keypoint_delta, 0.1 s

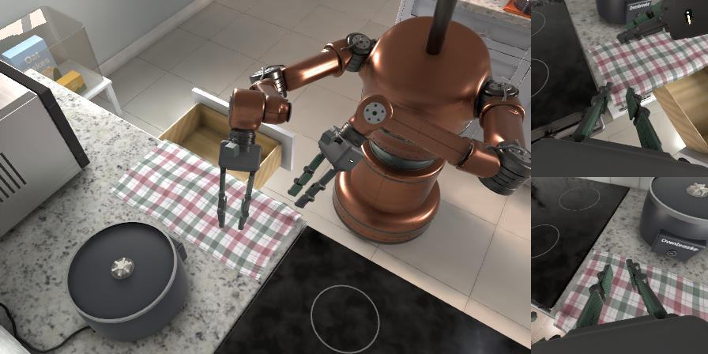R -88 823 509, -13 68 -72, -99 -17 2, 32. L 76 825 581, -61 71 -36, -35 16 92, 32. Camera 1817, -1 79 61, 100 1 0

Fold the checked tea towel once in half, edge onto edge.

R521515456513492495512503499 L497511491492494505500506507
